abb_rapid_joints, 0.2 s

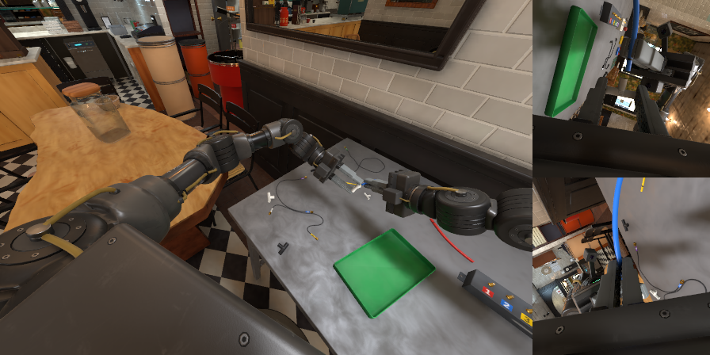R joints 103 38 -123 117 -6 -22 -163, 587 -74 149, 54 67 -50, -39 -33 -86, 5. L joints 69 18 -66 67 -57 47 -49, 556 -33 151, -33 -93 -16, 2 -18 98, 35. Torso joints 739. Base. Camera 121 37 555, 61 32 -72, 47 -89 0
T_ROB_R: MoveAbsJ [103.1,37.9,-122.6,116.9,-5.7,-21.8,-162.7], vmax, fine, tool0;
T_ROB_R: g_MoveTo 4.7;
T_ROB_L: MoveAbsJ [69.2,18.1,-66.3,66.7,-57.4,47.2,-48.7], vmax, fine, tool0;
T_ROB_L: g_MoveTo 34.7;
Set_torso [738.9];
Set_base [0.0,0.0,0.0];

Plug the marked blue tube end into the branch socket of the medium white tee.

T_ROB_R: MoveAbsJ [102.4,38.3,-122.4,117.6,-4.6,-22.7,-162.9], vmax, fine, tool0;
T_ROB_R: g_MoveTo 0.0;
T_ROB_L: MoveAbsJ [66.8,18.0,-63.8,66.1,-56.8,48.7,-46.5], vmax, fine, tool0;
T_ROB_L: g_MoveTo 24.6;
Set_base [0.1,0.0,0.0];
